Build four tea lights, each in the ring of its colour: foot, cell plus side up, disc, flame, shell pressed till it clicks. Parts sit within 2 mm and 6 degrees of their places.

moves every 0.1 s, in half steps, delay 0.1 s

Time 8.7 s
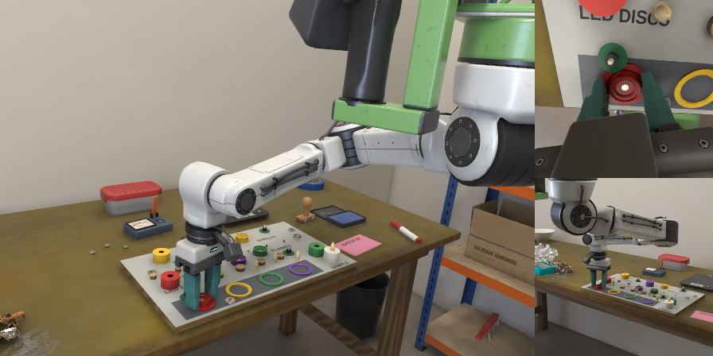C517 R476620428500600500561500579039e549547472

R500496500
R498484504
R492472507500504500500e496476504
R474466520500516500500
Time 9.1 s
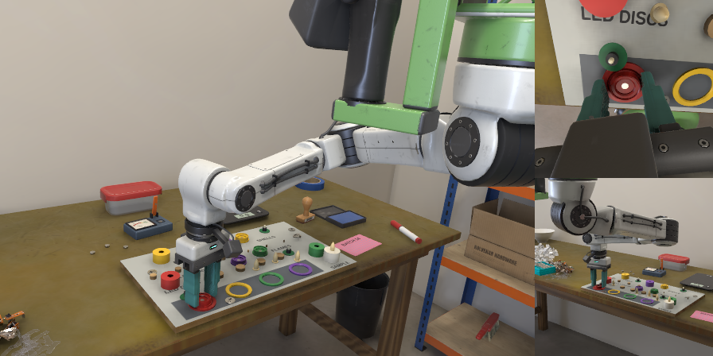C517 R476618428500600500561500579039e549546472

R454468537498526499492
R437480553498532499500
R426492561500534500500e463496486
R421498563502534501500e454496481
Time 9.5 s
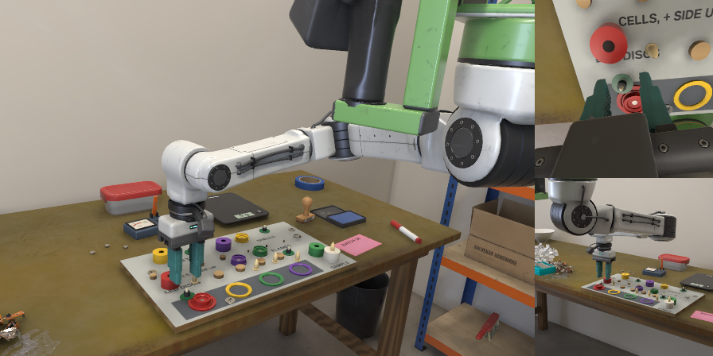C517 R465613437500600499576500565031e544543472

R423500564502534501500e451498477
R432510555500532500500e456504476
R446520544500528500500e461510476
R466524528502520501500e473514482
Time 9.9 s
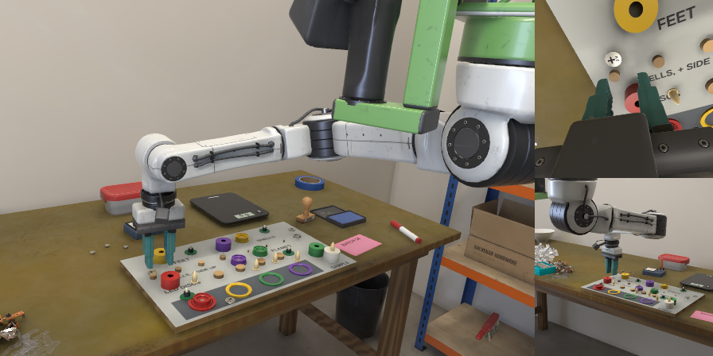C517 R449614450501600499589500545031e534542467

R485524512e489512490
R496516504501502503500
hold
hold
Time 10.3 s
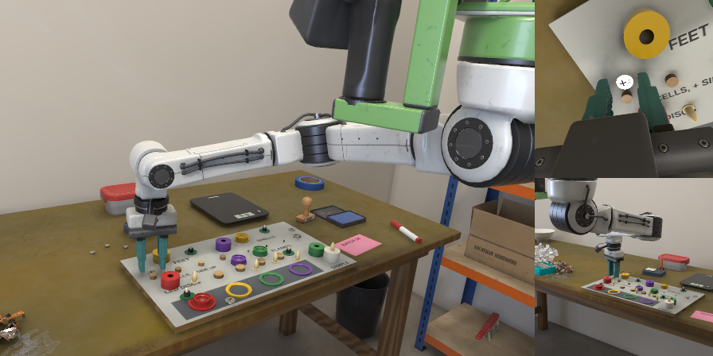C517 R446618453500600500592500539031e530545464

hold
R501506498
R501514498
R501514498
hold
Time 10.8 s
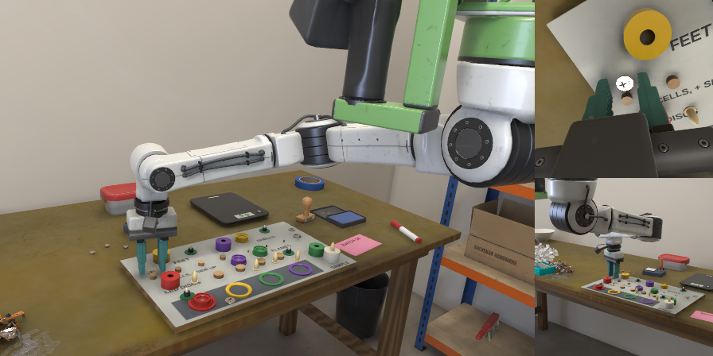C517 R446620453500600500592500539031e530546464

R502502501
R502500501500500500484
hold
R501500498
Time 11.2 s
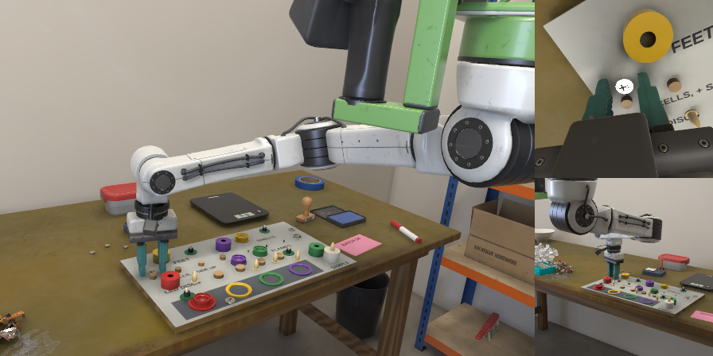C517 R446621453500600500592500539031e530546464

hold
hold
hold
R500498500
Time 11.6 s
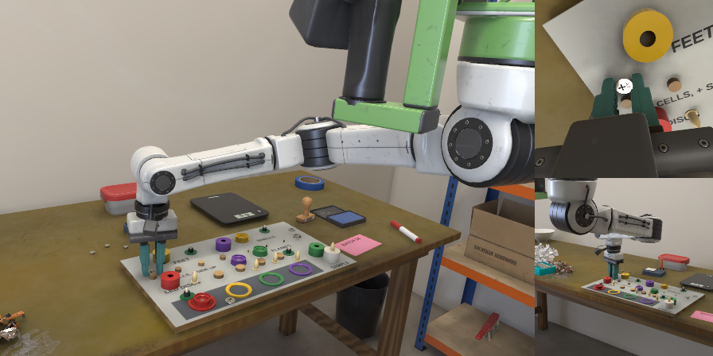C517 R446621452500600500592500539019e531547464

R500490500
R501478498500500500495
R512462490500496500500
R524454479500490500500
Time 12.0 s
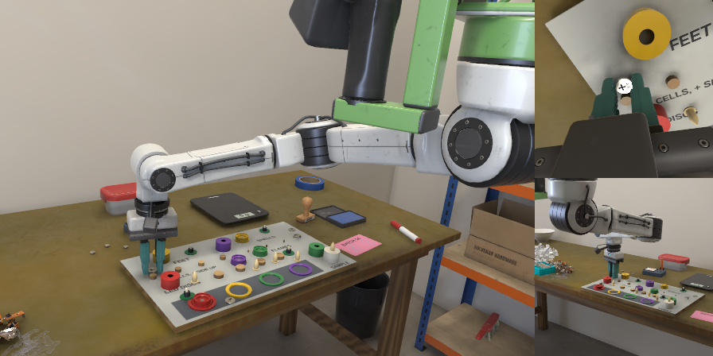C517 R446619452500600500592500539019e531546464

R545460464501484498500e533474523
R565472448501480498500e543482526
R575486440498478499500e548494524
R579498437498478499500e548504520
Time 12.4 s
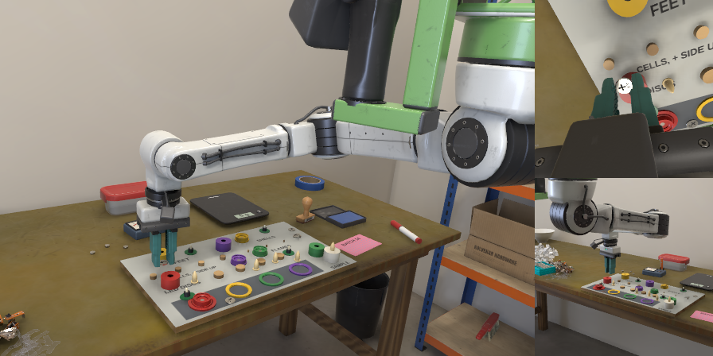C517 R456610445500600501587500549019e538541469

R577512436498476499500e540512514
R571524440498476499500e533514510
R553528457500482500500
R534526472501488498500
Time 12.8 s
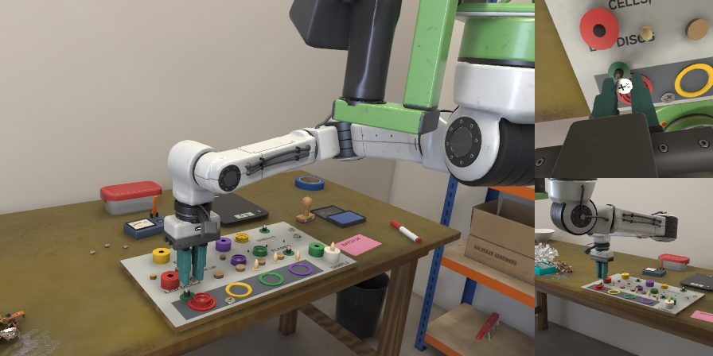C517 R472613431500600500577500564019e547543473

R516516486
R504506496500498500500
hold
hold
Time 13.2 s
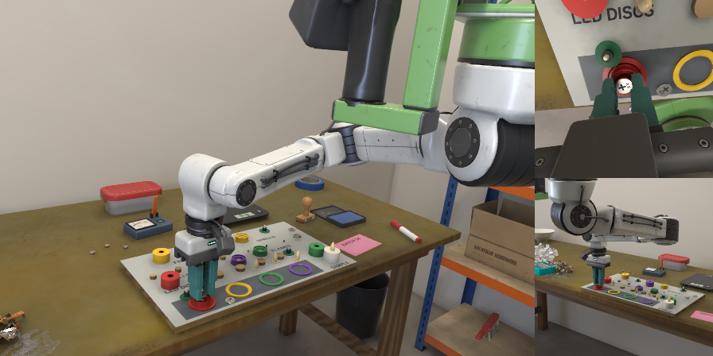C517 R476616428500600500574500568019e549545473

R500502500
R502506501
R502506501
R500504500500500500510
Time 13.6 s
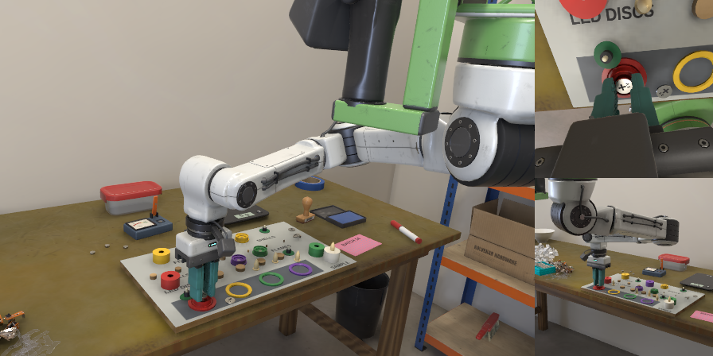C517 R477617428500600500574500568019e549546473

R500502500500500500506
hold
hold
hold
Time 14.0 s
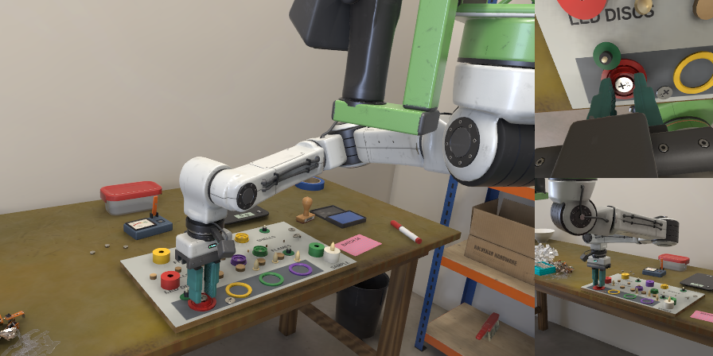C517 R477618428500600500574500568025e549546473

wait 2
R500494500
R497488501499500497500
R483486507497496492500
R468486515494490486500
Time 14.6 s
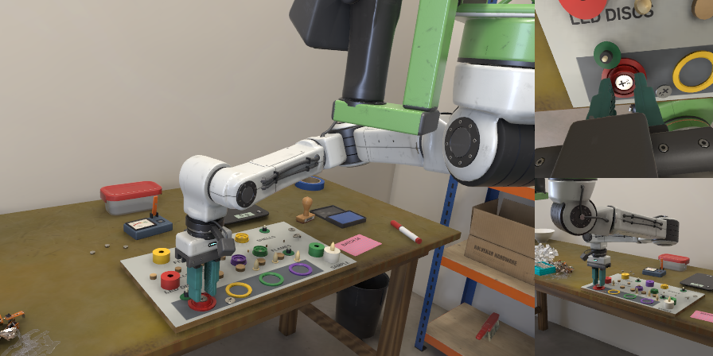C517 R476616428501600500574500568025e549545473

R461490520491488482500
R461494519491490482500
R477498511495494488500
hold
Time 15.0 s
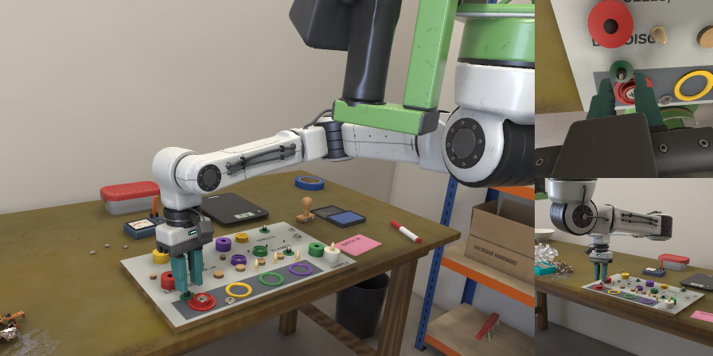C517 R469615432513599495568495573025e539543469

hold
hold
R500500500
hold
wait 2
